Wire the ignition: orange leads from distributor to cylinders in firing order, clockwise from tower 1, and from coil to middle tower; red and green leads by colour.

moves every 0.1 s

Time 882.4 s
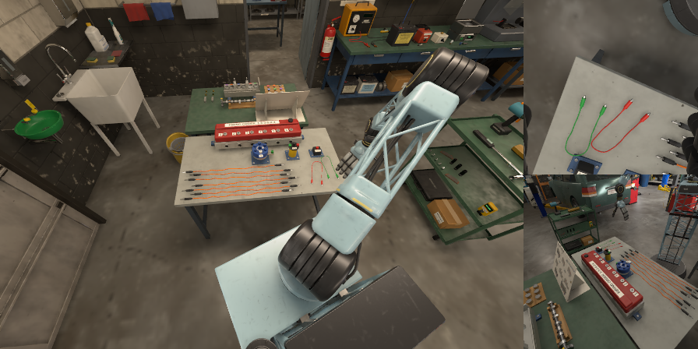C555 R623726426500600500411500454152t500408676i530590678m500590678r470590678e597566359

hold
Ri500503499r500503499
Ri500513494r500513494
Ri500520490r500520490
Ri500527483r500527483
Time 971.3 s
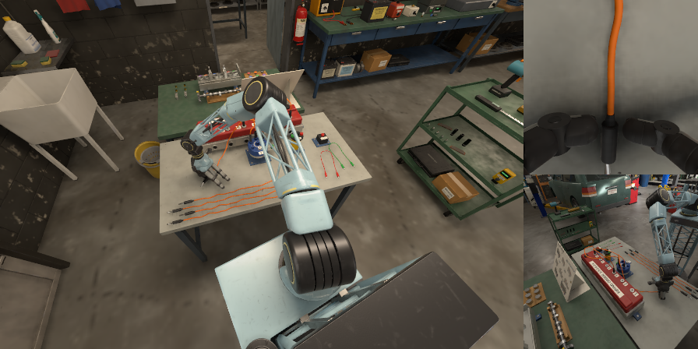C555 R414744417507599491590490458020t500477657i530622659m500521660r470624657e496602397

R500504498
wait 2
Rt500499502
R501502499
Rt500502502i500503497m500497500
Rt500504501m500495500
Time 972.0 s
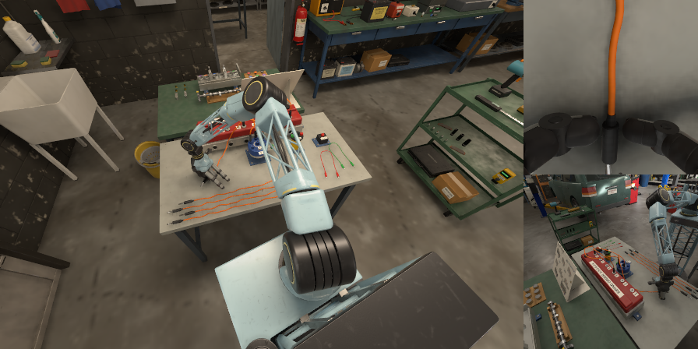C555 R413744417507599491590490458019t500478657i530622659m500520660r470624657e495602397

Rm500495500
Rt500503501i500503497m500495500
Rt500499501m500499500
Rt500504498i500502498m500489494r500497502
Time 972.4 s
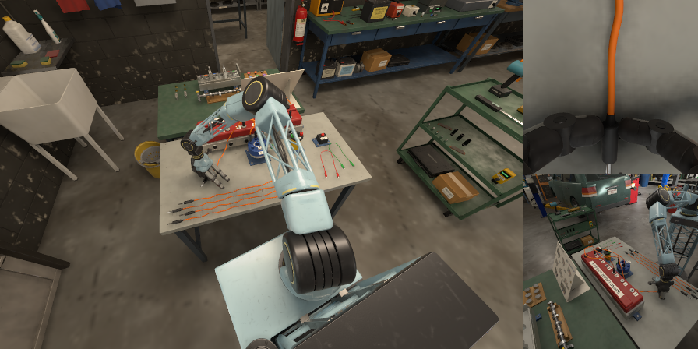C555 R413744417507599491590490458012t500481657i530621660m500516661r470624657e495602397

Rt500511493i500499501m500478486r500493506
Rt500517489i500495504m500471479r500492506
R502495499t500516490i500493506m500473481r500492506
R503483499t500518491i500492506m500472482r500492506
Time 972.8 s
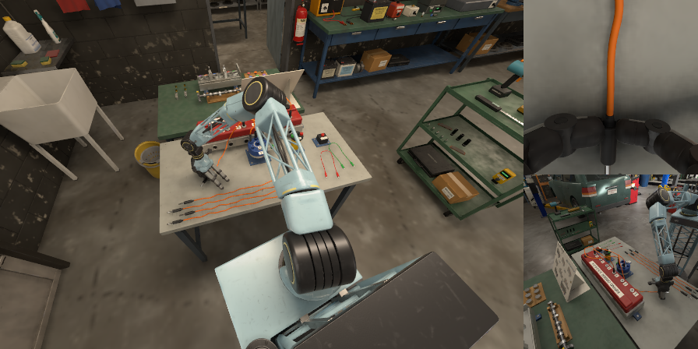C555 R414744416507599491590490458007t500482656i530616664m500513658r470616664e496602397

R506467498i500493505r500492505
R513454495r500492505
R522445491499499500500i500499501m500472480r500492505
R531441488t500517490r500492505
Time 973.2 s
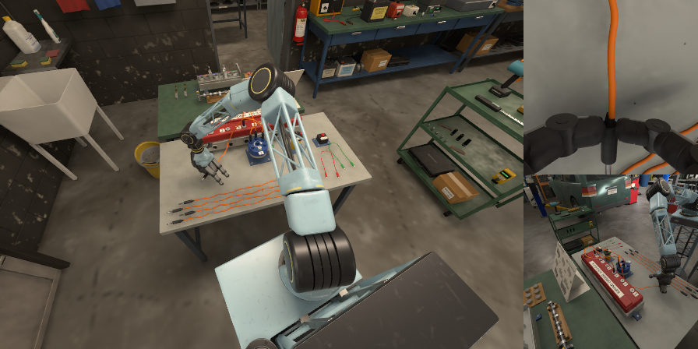C555 R419728414507599491590490459007t500483656i530607671m500514659r470606670e503589395

R538441486499499500500r500492504
R542442486r500491504
R545443487
R546445488499499499500
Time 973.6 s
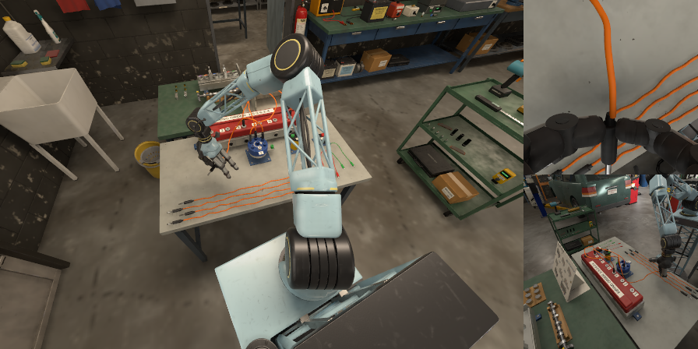C555 R434705409507599492591490459007t500483656i530608670m500514659r470596675e520568388

R547445490
R548446491499499499500
R549445494500499499500
R549446497503498498500
